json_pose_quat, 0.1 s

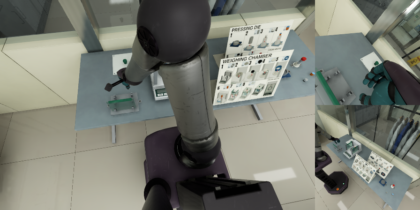R 440 243 209, 2 2 -100, 92 40 3, 21, tips 15 29 124, 21 64 126, 4 65 126, -13 65 121, -27 68 110. Base. Camera 2 145 846, 42 -7 -91, -16 -99 0
{"arm": {"position": [0.440, 0.243, 0.209], "rotation": [0.004, 0.547, 0.837, 0.015], "gripper": 0.021, "thumb": [0.015, 0.029, 0.124], "index": [0.021, 0.064, 0.126], "middle": [0.004, 0.065, 0.126], "ring": [-0.013, 0.065, 0.121], "little": [-0.027, 0.068, 0.110]}, "base": [0.000, 0.000, 0.000]}

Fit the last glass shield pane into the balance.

{"arm": {"position": [0.418, 0.267, 0.204], "rotation": [0.010, 0.609, 0.793, 0.016], "middle": [0.004, 0.065, 0.125]}}
